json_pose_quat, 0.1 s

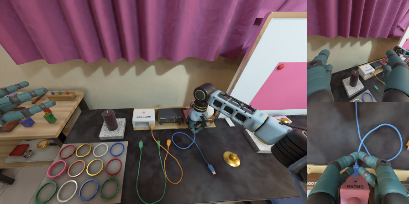R 519 -195 47, -9 -1 -100, -16 99 1, 0, tips 19 -2 131, 19 6 132, -19 6 130, -19 -16 130. L 385 340 359, 88 -48 -7, -46 -87 16, 112, tips 19 66 131, 19 -66 131, -19 -66 131, -19 66 131. Base. Camera 137 4 557, 75 3 -66, 4 -100 0
{"right": {"position": [0.519, -0.195, 0.047], "rotation": [0.046, 0.082, -0.996, 0.001], "gripper": 0.000, "thumb": [0.019, -0.002, 0.131], "index": [0.019, 0.006, 0.132], "middle": [-0.019, 0.006, 0.130], "ring": [-0.019, -0.016, 0.130]}, "left": {"position": [0.385, 0.340, 0.359], "rotation": [0.222, 0.722, -0.121, 0.644], "gripper": 0.112, "thumb": [0.019, 0.066, 0.131], "index": [0.019, -0.066, 0.131], "middle": [-0.019, -0.066, 0.131], "ring": [-0.019, 0.066, 0.131]}, "base": [0.000, 0.000, 0.000]}

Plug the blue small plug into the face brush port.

{"right": {"position": [0.527, -0.194, 0.046], "rotation": [0.045, 0.083, -0.996, 0.001], "thumb": [0.019, 0.031, 0.103], "index": [0.019, -0.040, 0.085], "middle": [-0.019, -0.038, 0.088], "ring": [-0.019, 0.030, 0.093]}, "left": {"position": [0.384, 0.340, 0.360], "rotation": [0.222, 0.721, -0.122, 0.645]}}
